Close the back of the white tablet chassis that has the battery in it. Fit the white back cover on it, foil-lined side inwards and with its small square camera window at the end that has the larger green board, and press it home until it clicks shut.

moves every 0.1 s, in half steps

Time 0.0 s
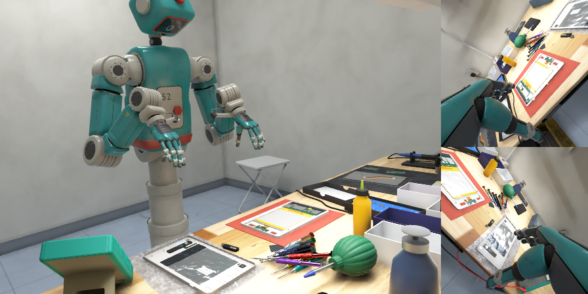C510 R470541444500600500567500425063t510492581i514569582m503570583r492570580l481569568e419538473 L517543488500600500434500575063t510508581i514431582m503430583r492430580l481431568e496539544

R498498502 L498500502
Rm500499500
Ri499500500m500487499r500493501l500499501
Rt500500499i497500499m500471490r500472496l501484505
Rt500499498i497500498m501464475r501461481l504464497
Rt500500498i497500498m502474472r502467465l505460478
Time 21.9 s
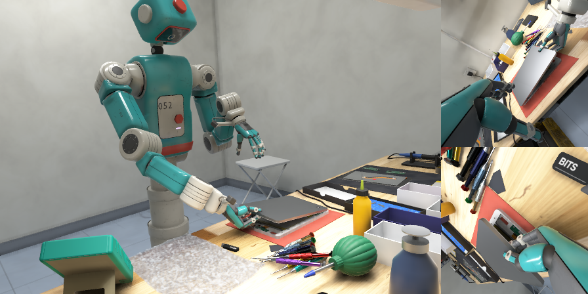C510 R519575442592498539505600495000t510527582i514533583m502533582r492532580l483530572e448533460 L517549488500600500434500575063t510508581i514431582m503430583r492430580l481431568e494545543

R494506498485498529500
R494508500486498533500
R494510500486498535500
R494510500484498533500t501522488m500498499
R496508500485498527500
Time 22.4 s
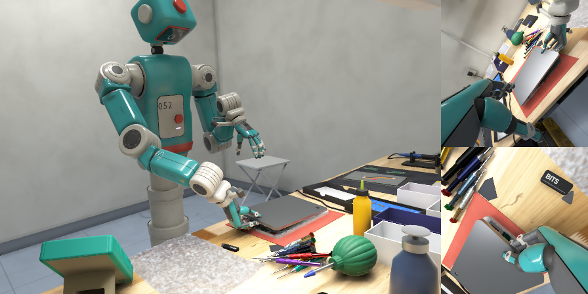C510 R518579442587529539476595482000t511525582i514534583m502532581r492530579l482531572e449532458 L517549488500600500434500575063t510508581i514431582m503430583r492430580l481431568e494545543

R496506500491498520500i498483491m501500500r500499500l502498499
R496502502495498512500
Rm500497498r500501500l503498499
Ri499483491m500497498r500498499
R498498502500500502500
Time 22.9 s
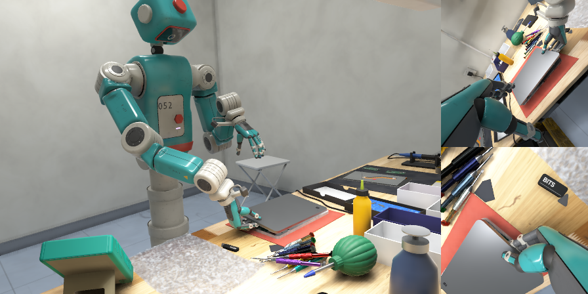C510 R518580441585536539470593479000t511525582i513534583m503531581r492529579l483532572e450531458 L517549488500600500434500575063t510508581i514431582m503430583r492430580l481431568e494545543

hold
Ri499484492m500498499l501497499
hold
R498496502
R500496502498502502500
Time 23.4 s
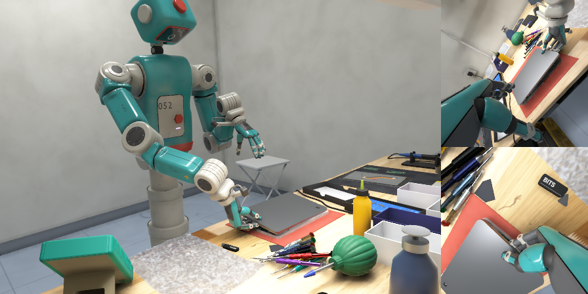C510 R518580441585536539470593479000t511525582i514534583m503531581r492529579l482531572e451530458 L517549488500600500434500575063t510508581i514431582m503430583r492430580l481431568e494545543

R502496504
R502496504500504500500
R502496504500504500500t499524488l503498499
R502496504
R502496504500502502500
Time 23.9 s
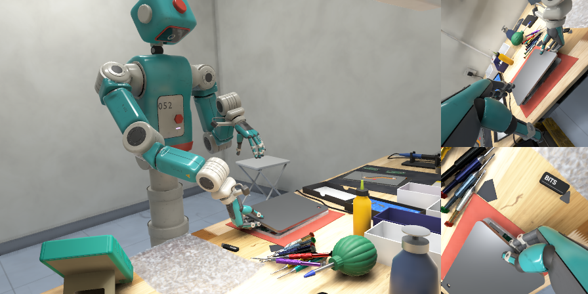C510 R519579442586536536469593480000t510525582i514534583m503531581r492529579l484531572e451530458 L517549488500600500434500575063t510508581i514431582m503430583r492430580l481431568e494545543

R502496502
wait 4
Rm500499499r501498500l501498499
R498500504
hold
hold
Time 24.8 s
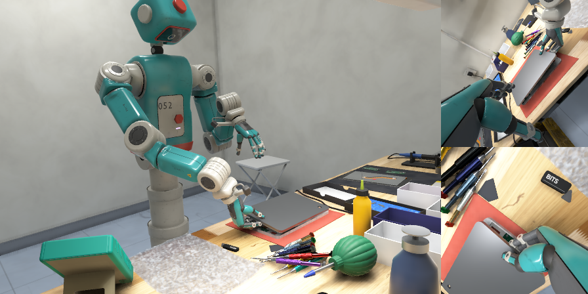C510 R520579442586536536469593480000t510524582i514534583m503531580r492528580l483531572e452530458 L517549488500600500434500575063t510508581i514431582m503430583r492430580l481431568e494545543

hold
R496496502502502496500
R496492504503502488500
R496488504507502480500r501497498l500498499
R496486504509502476500
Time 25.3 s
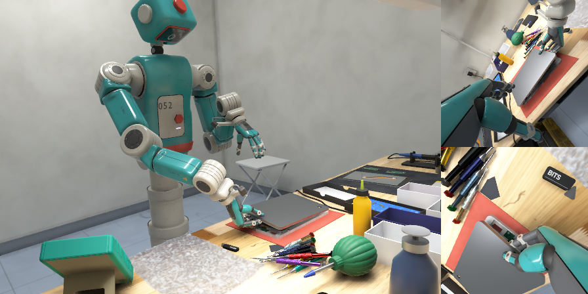C510 R520578442590525536479597485000t510525582i514533583m503531581r492529580l483530571e449532459 L517549488500600500434500575063t510508581i514431582m503430583r492430580l481431568e494545543

R496484504511504471500
R494484506513504469500t501523488i499487494m500497499
R494484506513504469500
R496486504511504471500t501522488r501495497l499501501
R498488504509502478500
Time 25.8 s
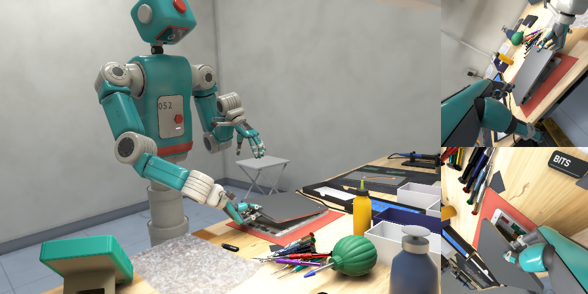C510 R520573443594497534505600495000t510526582i513533583m502531581r491529580l482530572e445536461 L517549488500600500434500575063t510508581i514431582m503430583r492430580l481431568e494545543

R498490502505502484500
R496494502504502492500r503494497
hold
hold
hold
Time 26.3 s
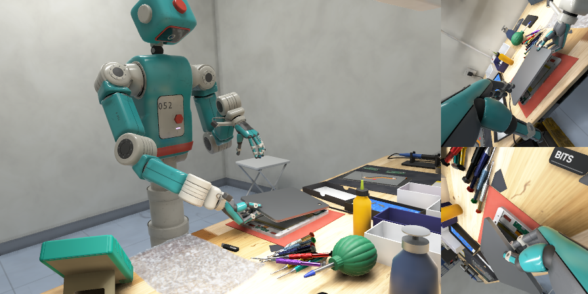C510 R519573443594491533510599497000t510526582i513533583m502531581r491528580l482530572e444536462 L517549488500600500434500575063t510508581i514431582m503430583r492430580l481431568e494545543

R500498502496500498500
R500502500490500494500
R500506498486500495500
R500508498486500495500
R500506500490500494500
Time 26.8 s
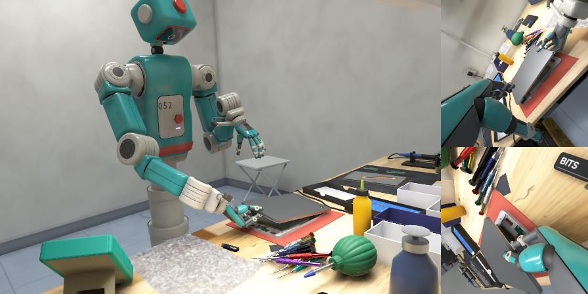C510 R520574442594491534514598487000t510526582i513533583m502531581r491528580l482530572e446536463 L517549488500600500434500575063t510508581i514431582m503430583r492430580l481431568e494545543

R500502502494500496500
R498500502
hold
hold
hold
hold
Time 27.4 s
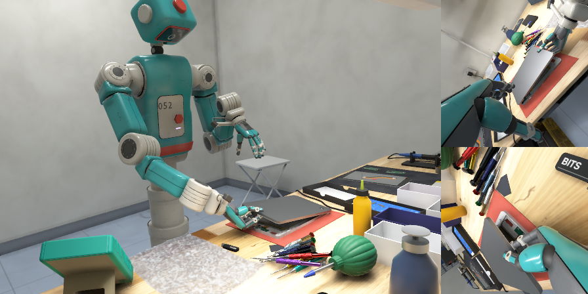C510 R520575442594490534515598486000t510526582i513533583m502531581r491528580l482530572e446536463 L517549488500600500434500575063t510508581i514431582m503430583r492430580l481431568e494545543

R498496502498500502500t500522488i500488494r503493496l501499500
R496496502498498502500
hold
R496498502500498500500
R496498500500496500500
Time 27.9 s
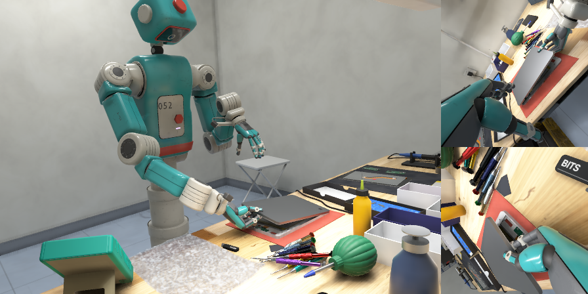C510 R520575442593492535514598485000t510526582i512533583m502531581r492527580l483529572e446536463 L517549488500600500434500575063t510508581i514431582m503430583r492430580l481431568e494545543

hold
R496496502500498500500
hold
hold
hold
R496498502498500506500
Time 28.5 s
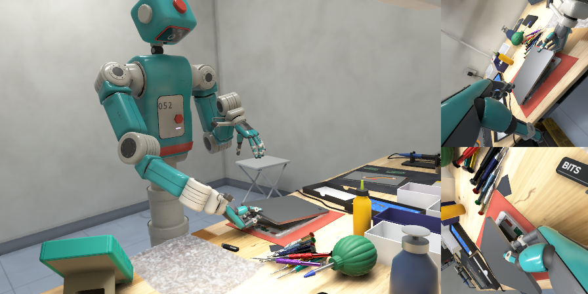C510 R520575442593492537514598485000t510526582i512533583m502531581r492527580l483529572e446536462 L517549488500600500434500575063t510508581i514431582m503430583r492430580l481431568e494545543

R496500502497500512500
R496504500495498520500t500521489i500489495m501497498r502495496
R496506498495498526500
R496506498493500528500
R494506500493500530500
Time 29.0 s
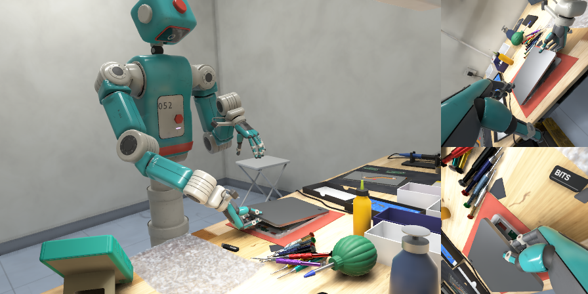C510 R519577442592512537495598481000t510525582i515533583m503531581r492528579l483529572e446535460 L517549488500600500434500575063t510508581i514431582m503430583r492430580l481431568e494545543

R494506500493500530500e513482483
R496506500493500530500
R496504498495500524500t500523488i497488494m500499499
R496502500497500518500
R496500502496500510500r502495497l502498499
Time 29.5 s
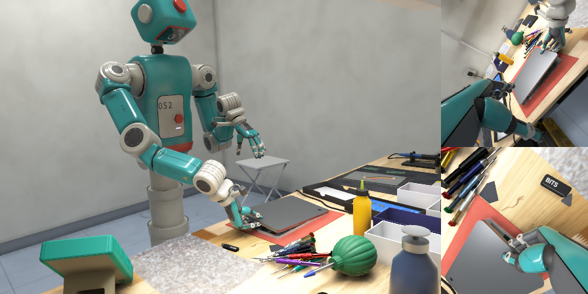C510 R519580441587534536473593477000t510524582i515534583m503530580r492527579l482531573e450531458 L517549488500600500434500575063t510508581i514431582m503430583r492430580l481431568e494545543

hold
Ri497485493m500499500r502496498l503498499
hold
hold
Lt511494501i500495498m500498500
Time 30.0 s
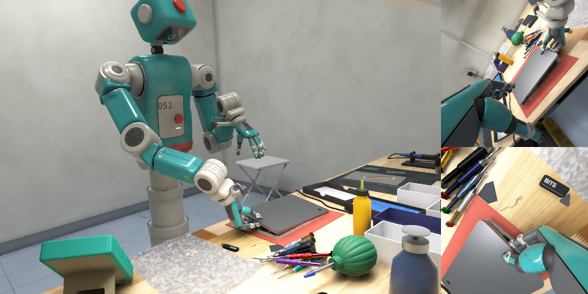C510 R519580441586535536472593476000t510524582i514535583m503530581r492527579l483531573e450531458 L517549488500600500434500575063t510508581i514431582m503430583r492430580l481431568e494545543

Lt531475498i502487493m500489498r500495498l499499499
Lt539455486i503481488m500481494r498486494l497496497
Lt525442473i503479483m500475488r498483491l495492493
Lt497446470i502486488m500480487r497484489l494489491
Lt485466480m500490492r498489491l495491491
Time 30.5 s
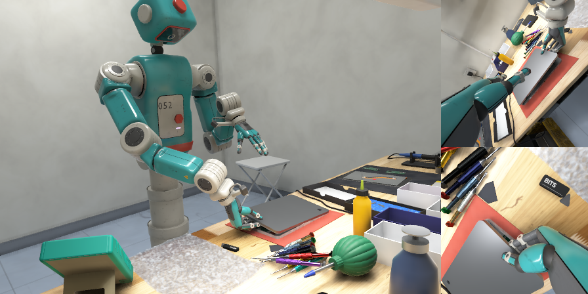C510 R519580441586535536472593476000t510524582i514535583m503530581r492527579l483531573e450531458 L517549488500600500434500575032t552447557i517408567m503403572r490412571l477425563e494545543

Lt489487494m500496496r499495496l497496496
Lt495499501i498507507m500504503l499499498
Lt497508506i494527518m500528514r500512508l500504503
Lt492517508i494547518m500559505r503546510l503527510
Lt485526505i497551509m501562480r504563488l508548497
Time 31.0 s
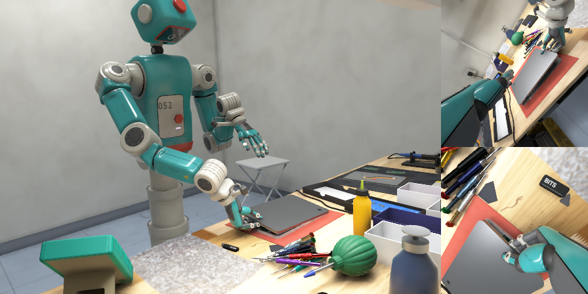C510 R519580441586535536472593476000t510524582i514535583m503530581r492527579l483531573e450531458 L517549488500600500434500575000t536441557i512432582m502431583r489425577l475430566e494545543

Lt479529498i499534501m502540467r504548469l509545477
Lt485521495i500516498r502521470l503524470
Lt491511496i500504499l503505481
Lt496502497i500502499m500500497r500501496l502500494
Rt500518492i499489495m501500500r502497498l501499499 Lt498501499i500503499m500500499r500500497l501500498
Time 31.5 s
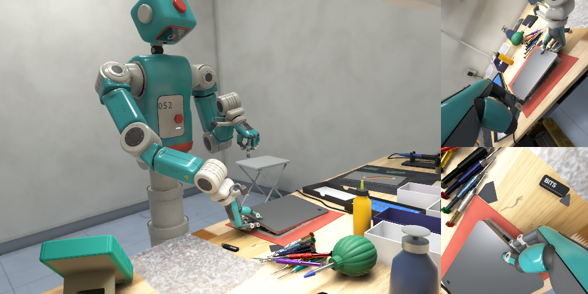C510 R519580441586535536472593476000t510524582i514535583m503530581r492527579l483531573e450531458 L517549488500600500434500575000t516469554i511466583m504471550r494474546l485475540e494545543

Rt500506498i500496499m501500500r501499499l500499500 Lt499501499
Rt500499500i500501500m500501500r499501500l500501500 Lt499501499
Rt500497500i500503500m500503500r498503500l500502500
Rt500496499i500506500m499506500r499505500l501504500
Rt499496499i500511499m499509501r498514501l501515499
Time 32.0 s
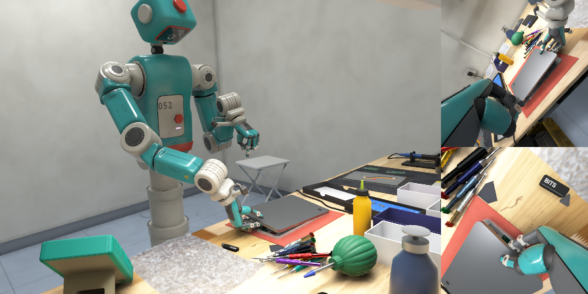C510 R519580441586536536472593476006t510519582i514537584m503534581r492530579l483532573e450531458 L517549488500600500434500575000t514471553i511469582m504471549r493474544l485475539e494545543

Ri500511499m499508502r500512501l500517498
Rt499500500i500504498m500506501r500509501l499512498
Rt500502500i500499499m500505501l499505498
Rm500505502r501503500l499500500
R496500500i500498500m500506502r501503500l500498501
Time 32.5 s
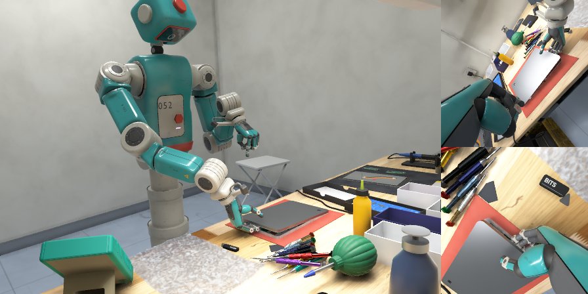C510 R519580441586536536471593476013t510519582i514544583m503539582r492541580l482547571e450531458 L517549488500600500434500575000t514471553i511469582m504471549r493474544l485475539e494545543

R494500498m500506502r501504500l500498501
R492500498m500507502 L500500498
R488500497m500507502 L506506490494504498500
R486500493i500499500m499508502r499505501 L515512477488508495500
R486498493r499502501 L524520461482512493500
